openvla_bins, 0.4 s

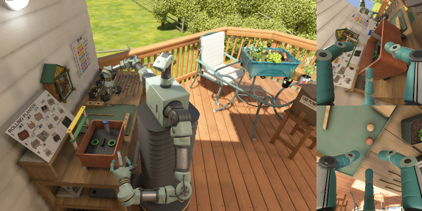R -461 -117 1839, 0 79 61, 6 -61 79, 42, tips 0 -30 147, 25 15 147, -25 14 147. L -226 308 1105, -31 -58 75, 82 24 52, 67, tips 0 42 146, 36 -21 147, -36 -21 146. Base. Camera 1999, 1 -79 -61

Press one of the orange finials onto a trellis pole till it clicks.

128 167 159 128 128 128 76 128 128 128 128 128 128 128 128 128 128 128 128 128 128 128 121 128 128 128 128 128 128 128 128 128 128 128 128
